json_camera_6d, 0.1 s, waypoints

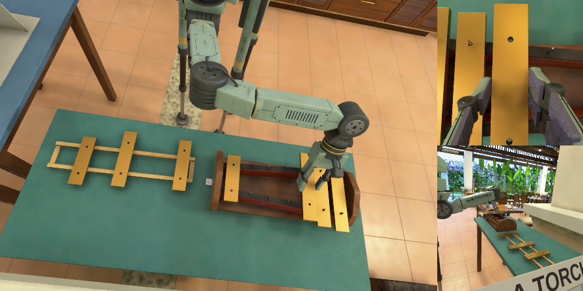R 287 119 754, -16 75 64, -99 -14 -8, 44. Base. Camera 1592, 13 -40 -91
{"arm": {"position": [0.287, 0.119, 0.754], "rotation": [-0.029, 0.645, -0.763, -0.987, -0.138, -0.079], "gripper": 0.044}, "base": [0.000, 0.000, 0.000]}

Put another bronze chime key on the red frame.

{"arm": {"position": [0.285, 0.121, 0.759], "rotation": [-0.029, 0.644, -0.765, -0.987, -0.138, -0.078], "gripper": 0.034}, "base": [0.000, 0.000, 0.000]}
